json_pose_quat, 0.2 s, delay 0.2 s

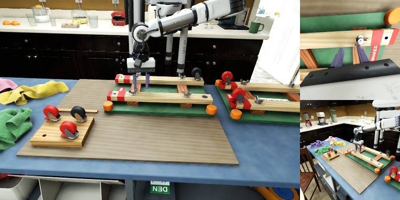R 560 -209 897, 1 0 -100, -8 -100 0, 40. Base. Camera 1240 -328 1263, -82 19 -54, 22 98 2
{"arm": {"position": [0.560, -0.209, 0.897], "rotation": [0.002, 0.999, -0.041, 0.003], "gripper": 0.040}, "base": [0.000, 0.000, 0.000]}

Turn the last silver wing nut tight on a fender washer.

{"arm": {"position": [0.588, -0.213, 0.896], "rotation": [-0.001, 0.999, 0.040, -0.003]}}
